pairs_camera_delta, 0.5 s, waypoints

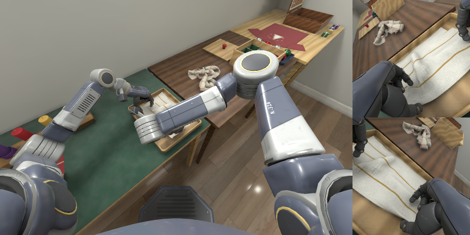R -31 59 590, -8 52 85, 62 -64 45, 26, tips 15 19 125, 15 76 126, 7 44 74, -10 41 63, -21 39 59. L -153 -52 666, 6 64 77, -83 45 -32, 25, tips 15 -19 125, 15 -74 126, 7 -44 73, -10 -41 63, -22 -40 57. Base. Head 0 55. Camera 556, 0 -57 -82

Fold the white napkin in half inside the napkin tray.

R: position x=-18 y=-42 z=-93 rotation rx=+1.3 ry=-2.0 rz=-12.4 grip=+1 thumb thumb_x=+0 thumb_y=-1 thumb_z=+0 index index_x=+0 index_y=-1 index_z=-1 middle middle_x=+0 middle_y=+0 middle_z=+0 ring ring_x=+0 ring_y=+0 ring_z=+3 little little_x=+0 little_y=+0 little_z=+0 | L: position x=-56 y=-28 z=-101 rotation rx=+6.0 ry=-6.1 rz=-9.9 grip=+2 thumb thumb_x=+0 thumb_y=+1 thumb_z=+0 index index_x=+0 index_y=-2 index_z=+0 middle middle_x=+0 middle_y=+0 middle_z=+0 ring ring_x=+0 ring_y=+0 ring_z=+3 little little_x=+0 little_y=+0 little_z=+3 | base forward=+0 left=+0 turn_left=+0.0
